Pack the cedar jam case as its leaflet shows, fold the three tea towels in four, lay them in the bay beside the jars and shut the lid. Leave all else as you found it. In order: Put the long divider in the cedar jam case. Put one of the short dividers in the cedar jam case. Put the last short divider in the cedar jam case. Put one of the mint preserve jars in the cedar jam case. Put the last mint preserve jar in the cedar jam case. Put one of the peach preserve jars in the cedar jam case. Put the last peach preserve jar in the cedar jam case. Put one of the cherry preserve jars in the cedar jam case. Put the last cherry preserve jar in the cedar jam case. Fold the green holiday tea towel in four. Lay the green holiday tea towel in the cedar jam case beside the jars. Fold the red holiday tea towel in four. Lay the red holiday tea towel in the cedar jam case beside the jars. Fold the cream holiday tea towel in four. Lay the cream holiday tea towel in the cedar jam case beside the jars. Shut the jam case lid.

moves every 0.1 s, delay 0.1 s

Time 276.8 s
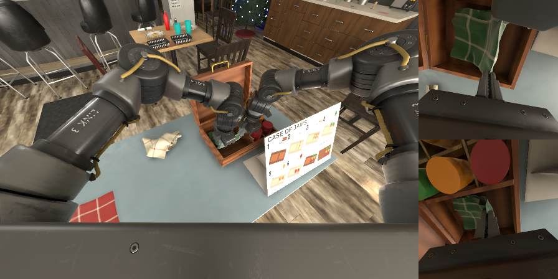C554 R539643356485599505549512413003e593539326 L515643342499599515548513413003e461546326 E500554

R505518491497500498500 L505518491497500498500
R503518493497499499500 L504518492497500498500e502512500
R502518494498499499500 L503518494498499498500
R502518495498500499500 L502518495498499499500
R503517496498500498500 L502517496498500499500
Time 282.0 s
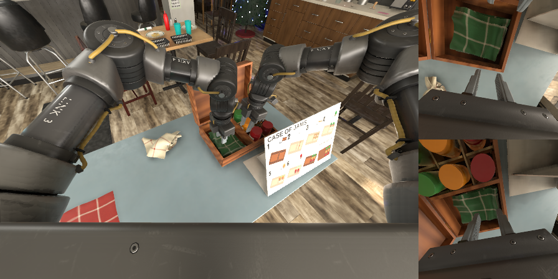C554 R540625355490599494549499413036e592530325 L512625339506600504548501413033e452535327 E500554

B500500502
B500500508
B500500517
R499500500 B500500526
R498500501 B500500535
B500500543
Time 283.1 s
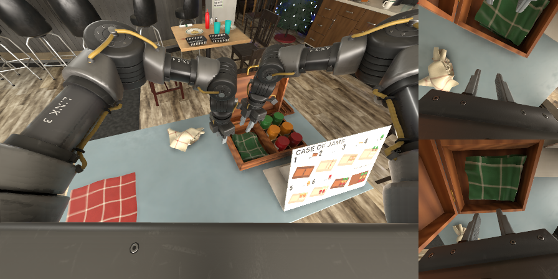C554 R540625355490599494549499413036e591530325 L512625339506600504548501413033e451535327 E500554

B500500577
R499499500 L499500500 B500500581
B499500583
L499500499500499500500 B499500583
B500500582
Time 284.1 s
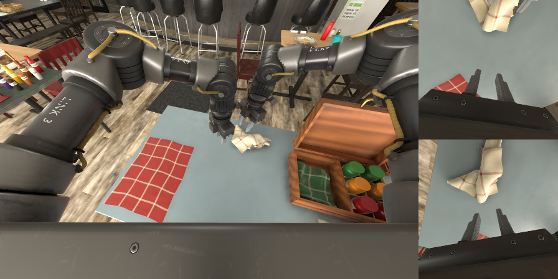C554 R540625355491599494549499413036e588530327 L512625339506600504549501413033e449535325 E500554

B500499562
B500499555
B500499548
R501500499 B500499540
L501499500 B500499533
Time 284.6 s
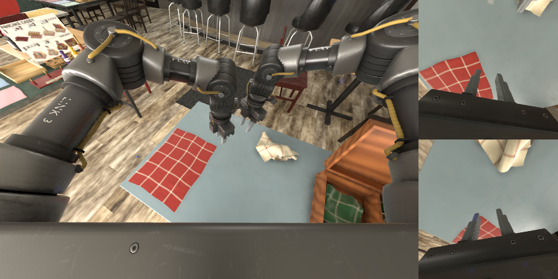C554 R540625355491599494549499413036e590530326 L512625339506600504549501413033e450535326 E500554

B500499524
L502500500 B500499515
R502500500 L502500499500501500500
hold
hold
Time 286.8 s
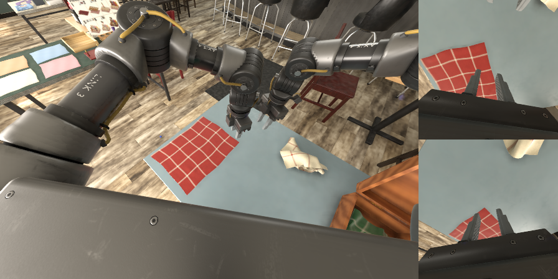C557 R557624349490599496537500407036e603529312 L526624336506600503536501407033e465534334 E509557

R485507507502496499500 L473508492499495501500
R479510510502494498500 L465511490499494501500
R476513512503493497500 L460512488499493501500
R473514513503492497500 L458512487499493501500
R472515513503491497500 L457512486499493501503e466505506
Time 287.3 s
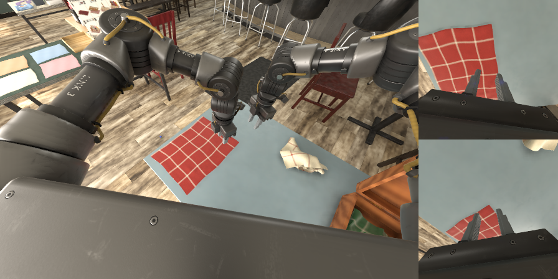C557 R547630354494600498547501412036e592533317 L509629331505600503546500411033e451538338 E509557

R471515513504491497500 L457513486499492501500
R471515513504491496500 L458512487499492502500
R471516514503491496500 L458513486499493502500
R471515514503491497500 L458512487499493501500
R471516514503492497500 L457513487499492501500
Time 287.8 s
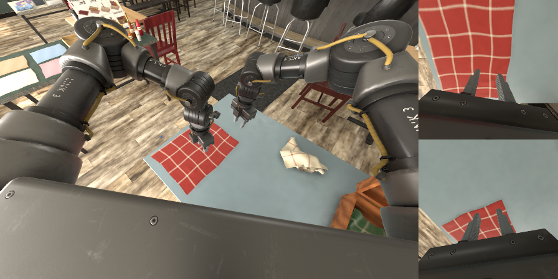C557 R531638362500600503562503421036e572539321 L486636323503600502558500419036e433543340 E509557

R472517513503492497500 L457513487499492501500
R473518513502493497500 L458514486499493502500
R474519512502493497500e462527499 L459515485499493502500e468509495
R475521512502494497500e462532497 L461517485499493501500
R477523511501496498500e461533493 L464520484499494501500
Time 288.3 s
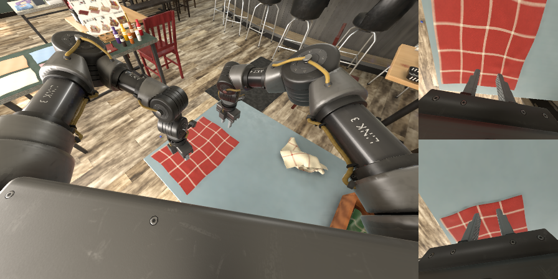C557 R519647367504600506570502429036e552551321 L467643317500600501567500426036e416549338 E509557

R481523509501497498500e461532492 L468524483499495500500
R484522507501497498500 L471526484500495500500
R488520505 L477526486500496500500
R492517503e479513493 L483525490500497501500
R498511501500499500500e491503498 L491521494
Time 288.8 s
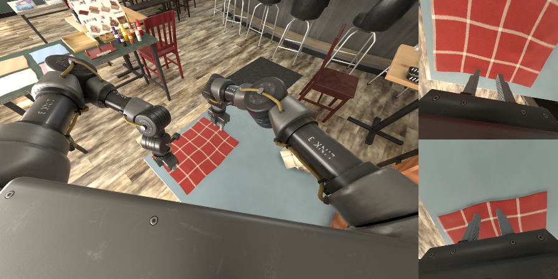C557 R511658371506600507573500432036e535564316 L454656309500600500573500432036e405561333 E509557

R501506500e498498500 L496517497500499500500
R501501500500500500500 L499509499
L500504500
hold
R500500500
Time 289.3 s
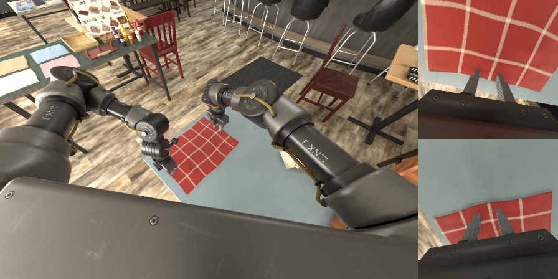C557 R511659371507600507573500432036e534563316 L452661309500600500573500432036e403565332 E509557

hold
hold
R501500500
R503500499 L501500501 B500500503
R505500499500501500500 L503500501500501500500 B500500508
R506499499 L504499502 B500500513
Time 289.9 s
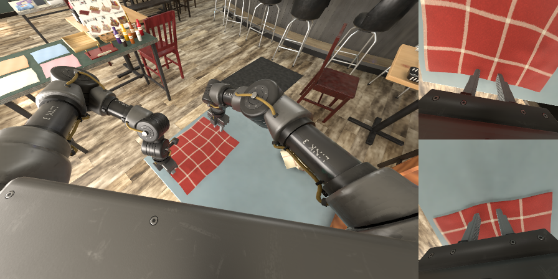C557 R512660370507600507573500432036e536563316 L453661309500600500573500432036e404565333 E509557

R508499499500502500500 L505499502500502500500 B500500516
R510500499500502500500 L505500502500502500500 B500500518
R511500499500502500500 L507500503500502500500 B500500517
R512500498500502500500 L508500503500502500500 B500500514
R513500498500503500500 L508500504500503500500 B500500508
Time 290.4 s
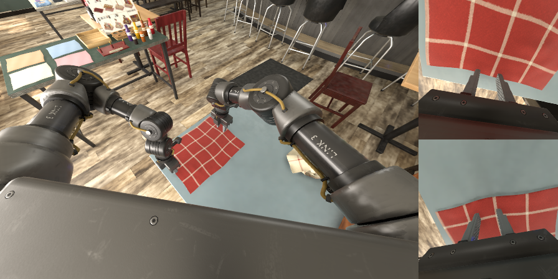C557 R517660370507600507571500429036e542561318 L456661310500600500571500429036e407565334 E509557

R514500498 L508500503
R512499498500502500500 L508500503500502500500
R510500499500502500500 L506500502
R506500499 L503500501500501500500
L501500500
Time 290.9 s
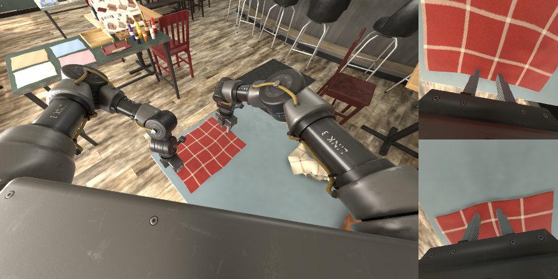C557 R522660369507600507568500427036e547560320 L459661312500600500569500427036e409565334 E509557

hold
hold
R500501500 L500501500
R500503500499500501500
R499505500498500502500 L500502500
R499506500498500503500e500512499 L500503500
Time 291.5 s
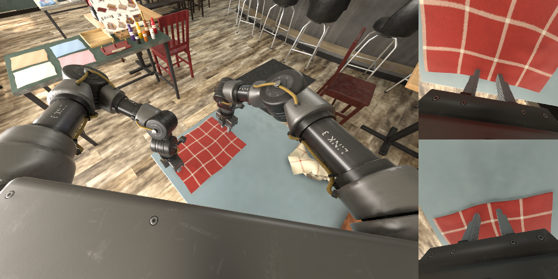C557 R522660369507600506568500427036e547561319 L459661312500600500568500427036e409565334 E509557

R499505501e500512498 L499503500
R500504500499500501500e499509498 L500502500
R500502500499500501500 L500501500
hold
hold
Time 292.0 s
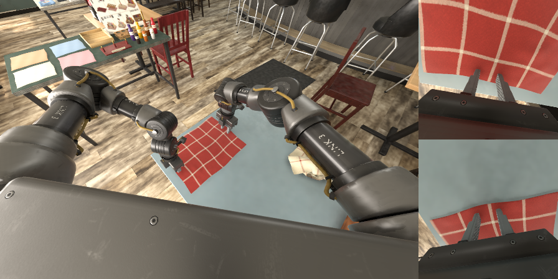C557 R522662370504600503568500427036e547564319 L459662312500600500568500427036e409566334 E509557

hold
hold
R500502500 L500501500
R500503500 L500502500
R500503500 L500503500
R500503500 L500503500
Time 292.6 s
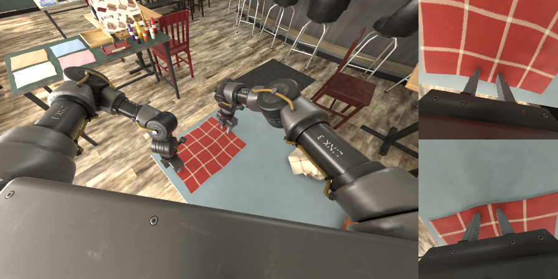C557 R522663370503600503568500427036e546565319 L459663312500600500568500427036e409567334 E509557

L500503500500500500497
hold
R500503500
R500503500500500500492 L500503500500501500496
L500502500
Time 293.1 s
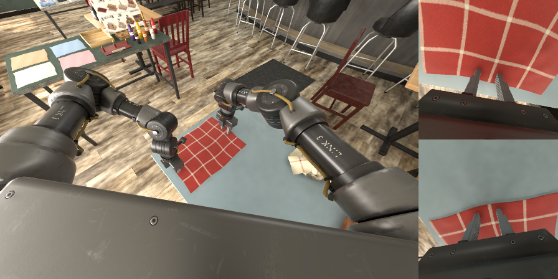C557 R522663370503600503568500427036e546566319 L459663312500600500568500427030e409567334 E509557

L500502500500500500500
hold
R500503500500500500503
hold
R500503500500500500496 L500503500500500500494
hold
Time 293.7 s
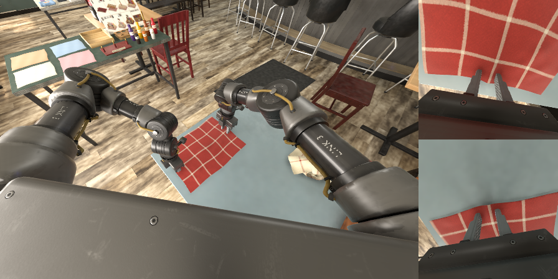C557 R522663370503600503568500427026e546565319 L459663312500600500568500427030e409567334 E509557

R501503500500500500490 L500502500
hold
R500503501500500500510
hold
hold
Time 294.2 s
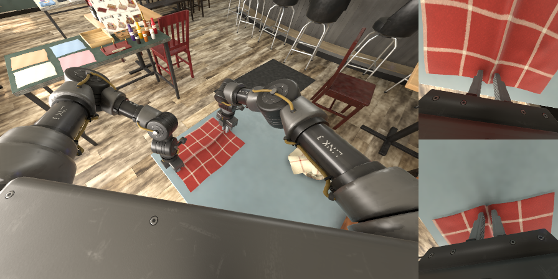C557 R522663370503600503568500427023e546566319 L459663312500600500568500427024e409567334 E509557

L499503500500500500503
R500503500500500500492 L499503500500500500495
hold
L500502500
hold
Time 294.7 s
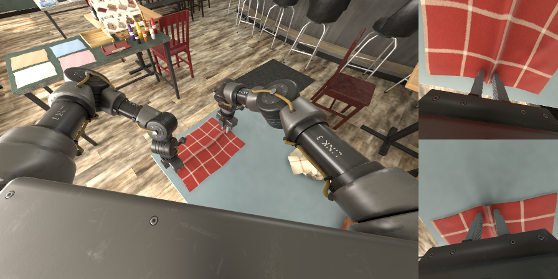C557 R522663370503600503568500427018e546566319 L459663312500600500568500427019e409567334 E509557

hold
L500503501
R501503500500500500496 L500503501500500500495
hold
L499502501
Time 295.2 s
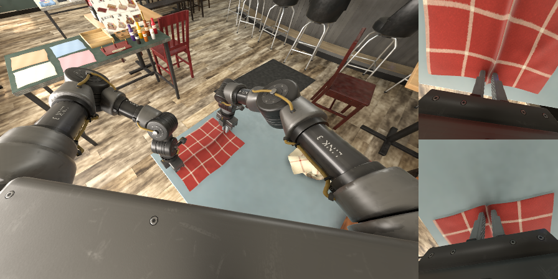C557 R522663370503600503568500427015e546566319 L459663312500600500568500427015e409567334 E509557

hold
R500503501500500499495 L500502500500500500496
L500503500
R500503500
hold
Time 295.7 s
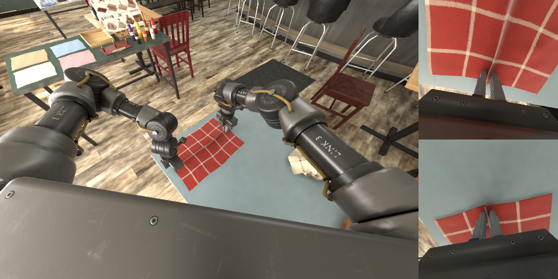C557 R522663370504600503568500427009e546566319 L459663312500600501568500427010e409567334 E509557

R500503500500500500495 L500502500499500501495
R500503500500500500495 L500502500499500500495
L499503501500500500500
hold
hold
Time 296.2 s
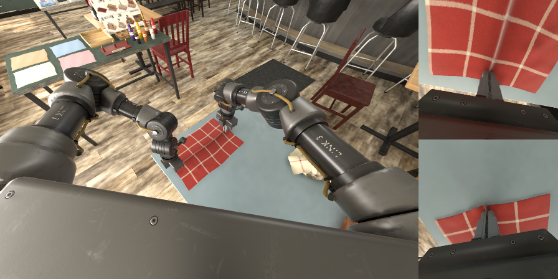C557 R522663370504600503568500427003e546566319 L459663312500600500568500427003e409567334 E509557

L500502501
hold
hold
L499503501
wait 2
R500504501 L499502501
hold
R500503500
L500503501
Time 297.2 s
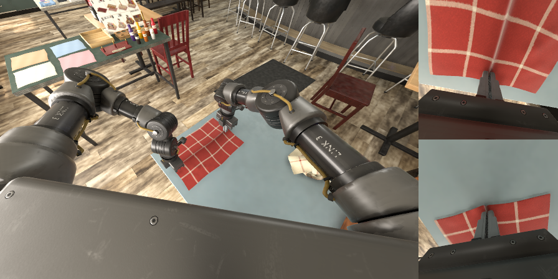C557 R522663370504600503568500427003e546566319 L459663312500600500568500427003e409567334 E509557

hold
hold
hold
R500504501 L500502500
hold
R500503500
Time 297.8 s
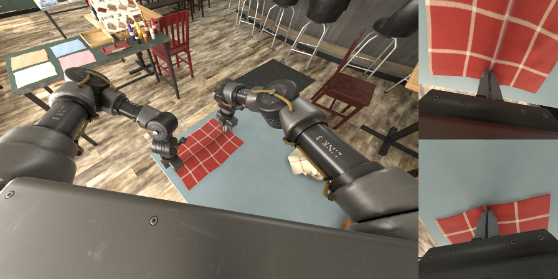C557 R522663370504600503568500427003e546566319 L459663312500600500568500427003e409567335 E509557

L499503501
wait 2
L500502501
hold
R500504500
L500503500
R500503500
hold
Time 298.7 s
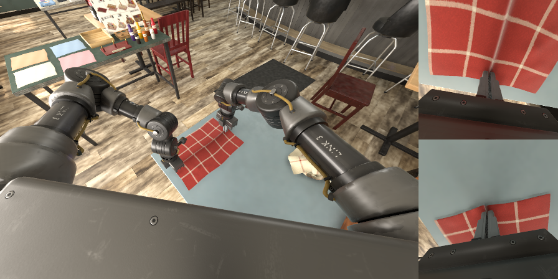C557 R522663370504600503568500427003e546566319 L459663312500600500568500427003e409567334 E509557

L499502501
hold
hold
L500503500
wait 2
R500504500
L500502500
R500503500
hold
L500503501
hold
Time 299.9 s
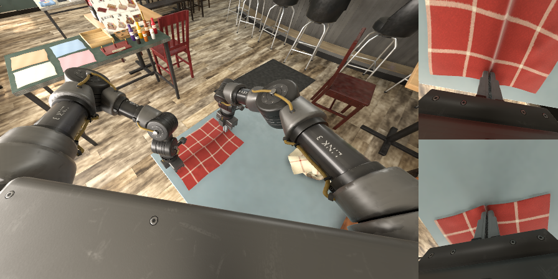C557 R522663370504600503568500427003e546566319 L459663312500600500568500427003e409567334 E509557

hold
L500502500
R500504500
hold
R500503500
L500503501
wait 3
L500502500
R500504500
hold
hold
L500503501
hold
hold
R500501501 L500500501
R500498501 L500497501
R501493501e505497500 L500492501499500501500
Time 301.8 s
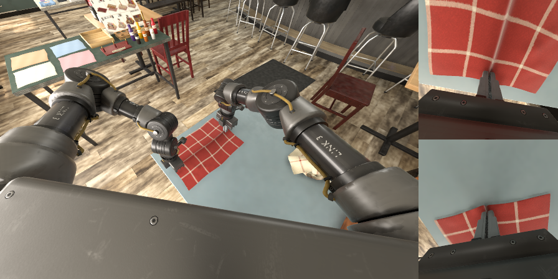C557 R522663370504600503568500427003e546565319 L459663312500600500568500427003e409567334 E509557

R502486501501499500500 L501486501
R502481501 L502482500499500501500
R502479501 L503480500499500501500
R502478502500500499500 L502478502499500502500
R503478502501500499500 L502478503498500502500
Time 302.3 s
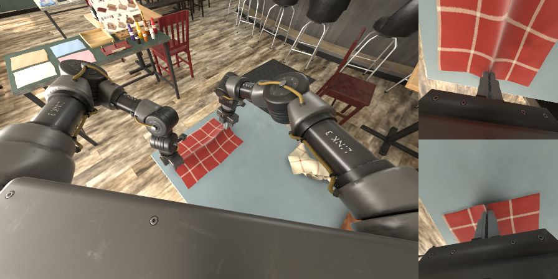C557 R523654370504600504569500427003e550559320 L460654313498600499568500427003e411559336 E509557

R503477504501500499500 L503478504
R505477504501500498500 L505478504499501501500
R506476506501500498500 L506477505499501501500e510471504
R507476507502500498500 L507476507498501501500e511463503
R508476509502500498500 L507476509498501501500
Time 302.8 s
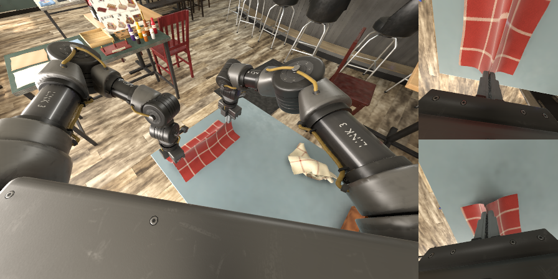C557 R525644373507600506569500427003e553550321 L462644315496600497568500426003e415546337 E509557

R508476509502500498500 L508477508499502501500
R508478509501500498500 L507478508499502502500
R508478510501500498500 L507478509499502501500
R508481511 L507481510499502501500
R508484511 L507483511
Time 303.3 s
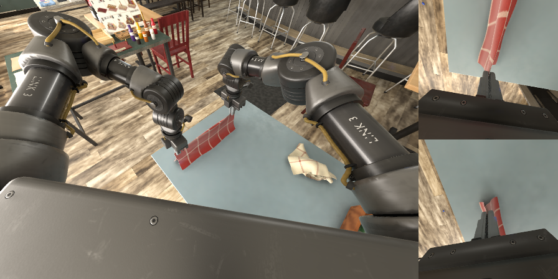C557 R529633377510599509569500427003e551544321 L465633319495600495565500424003e417536337 E509557

R508487510501500500500 L508487510499502500500
R508491508 L508490509
R508496505 L507495505500502500500
R507501502 L507500501
R507506498 L507505497
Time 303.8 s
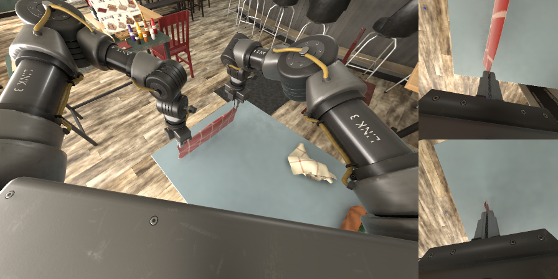C557 R533628381510599510569501427003e552543321 L469628323494600494563499422003e420533337 E509557

R507510495501500500500 L507509495
R508511493501500501500 L507511493
R508511491501500501500 L507511491
R510511489501500501500 L509511489500501500500e514506502
R511510487501500501500 L511511487
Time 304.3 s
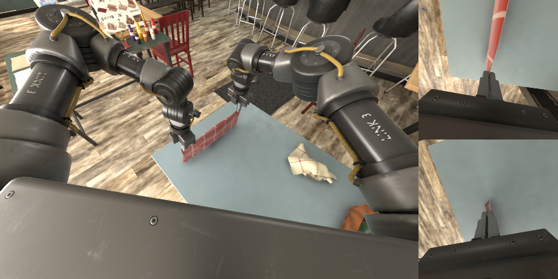C557 R537633378509599511569502427003e562543322 L473633320494600494562499422003e426537338 E509557

R514509485501500501500 L513510485500502500500
R515508485502500501500 L515509484
R515510484 L515510484499502500500
R514511484501500502500 L514511483
R513513485501500502500 L513512484500502500500
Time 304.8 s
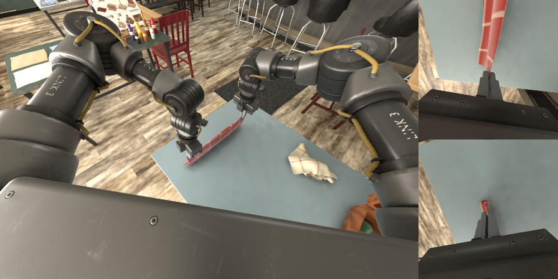C557 R543637371507599514569505428003e578544321 L480637313494600494560499420003e436541340 E509557

R513513486 L513513485
R513514486501500501500 L513514485500502500500
R513515486 L512515486
R513516486501500501500 L512516486
R513515487 L512516487500501500500
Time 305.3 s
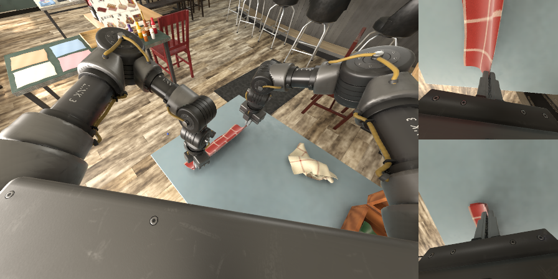C557 R551645363504599515569508428003e589548319 L487645305494600495558499419003e447549339 E509557

R512516487501500501500e516507496 L512516487
R511516488 L511515488500502499500
R509516490 L509516489
R507516492501499500500 L507516491
R506517493 L506517492
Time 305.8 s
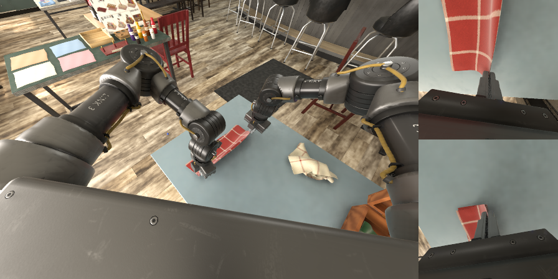C557 R555652358503599516568510428003e596552317 L492652300494600495556499417003e455557338 E509557

R507517493500500500500 L506517493
R507515493 L505515493
R505513494 L504512494e508510496
R503509496 L503509496e507505497
R502505498 L502506497
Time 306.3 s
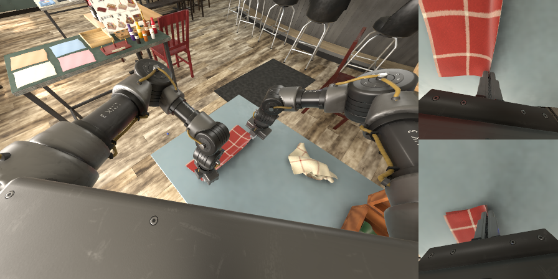C557 R558660355503599517569510428003e598557315 L495660297494600495557499418003e459564336 E509557

hold
R501501500
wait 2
L500500500
R500500500
R500501500498500500500 L500501500500501500500
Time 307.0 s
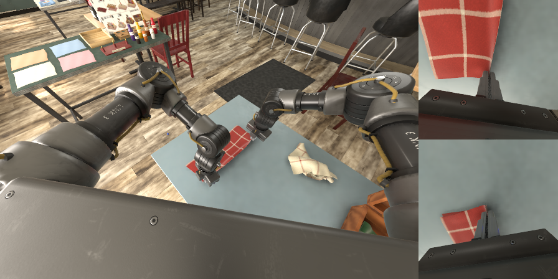C557 R559661355503599517569510428003e599558315 L495661296494600495557499418003e459564336 E509557

R500502499496500500506 L501502499501502499506
R501503498495500500500 L502503499501502499500
R502502497496500499514 L503502498500502499512
R503501496 L503501497
R503500496499500499509 L504500496500501500509
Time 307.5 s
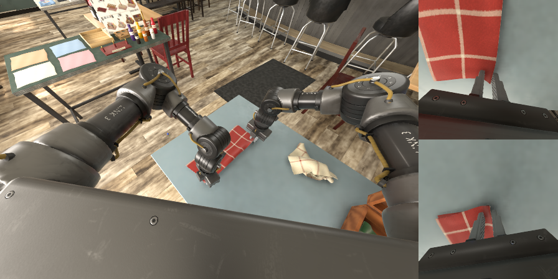C557 R560662353504599510569505428023e597558316 L497662295496600495554498416024e460565335 E509557

R504500496499500499500 L504500495500501500500
R504499496499500499505 L504499495500502500504
R504499495 L504499496500502500500
R503498495 L504498496500503500500
R503497495 L504497496500503500500
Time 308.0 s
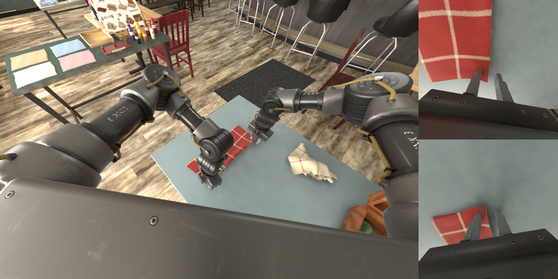C557 R562662351505599509569503428031e598558315 L499662293495600495551498414030e463565334 E509557

R503492495500503500505 L503493498500505499505
R501487494500506501500 L503488501500508499500
R497480493499509502505 L502483505500511499504
R494475490499512502500 L502478508500514499500
R492476489500515502500e503485500 L501477513500517498500
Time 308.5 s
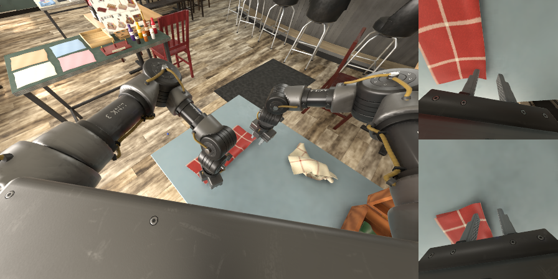C557 R561654348504600508559504420041e602553314 L500655295496600496537498407039e464559335 E509557

R490483489500517502500 L501480517500517498500
R487490491499517503500 L501487521500517498500
R485495491499517503500 L502494526499517498500
R485499491500517502500 L502498530499517498503
R485500490500517502500 L502499531499517498500
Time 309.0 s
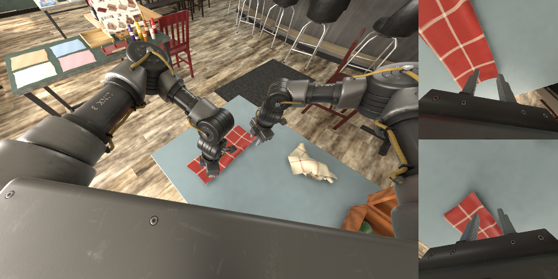C557 R554649342502600508530507405041e602552314 L501649308499600496504496400042e456552338 E509557

R485500491500517502500 L501499530499517498500e485491503
R485499490500517503500 L502499530499517497500e486492503
R485499491500517502500 L502499530500517497500e488494503
R485500491499517502500 L502499530500517497500e489493503
R485499491499517502500 L502499530500517497500
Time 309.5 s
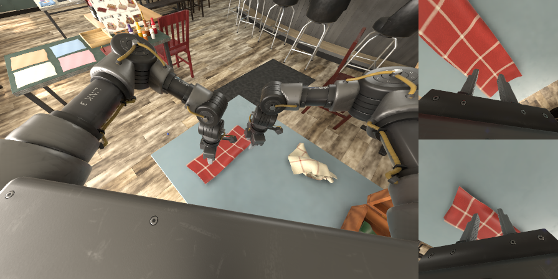C557 R547649338500600507502507400041e599554315 L501648322502600495476495403042e449548339 E509557

R486499490499518502500 L501500530500517497500
R485499490500518503500 L501500530500517497500
R485500491500517503500 L502499530500518497500
R485500491499517502500e489500504 L502499530500518497500
R485499491499517502500e487493505 L502499530500517497500
